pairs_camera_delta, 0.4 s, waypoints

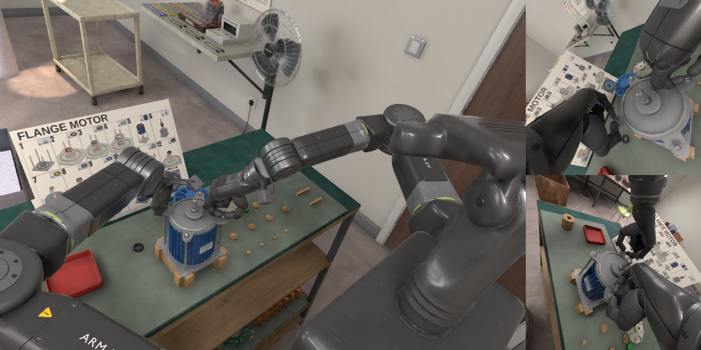R -97 103 841, -16 77 62, -98 -20 -1, 0, tips 17 36 106, 19 56 108, 7 44 63, -10 42 56, -22 42 51. L -240 79 832, -17 77 62, -3 62 -78, 0, tips 17 -35 106, 20 -56 108, 6 -44 63, -10 -41 57, -22 -41 51. Base. Camera 1664, 17 -76 -62

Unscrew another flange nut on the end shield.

R: position x=-2 y=+1 z=-2 rotation rx=+5.9 ry=-27.3 rz=-22.3 thumb thumb_x=+1 thumb_y=+9 thumb_z=-5 index index_x=+2 index_y=-10 index_z=-6 ring ring_x=+0 ring_y=+1 ring_z=+0 little little_x=+0 little_y=+0 little_z=+0 | L: position x=+1 y=+2 z=-1 rotation rx=+6.0 ry=-27.2 rz=-21.9 grip=-1 thumb thumb_x=+1 thumb_y=-11 thumb_z=-5 index index_x=+1 index_y=+11 index_z=-6 middle middle_x=+0 middle_y=+0 middle_z=+0 ring ring_x=+0 ring_y=-2 ring_z=-1 little little_x=+0 little_y=+0 little_z=+0 | base forward=+0 left=+0 turn_left=+0.0
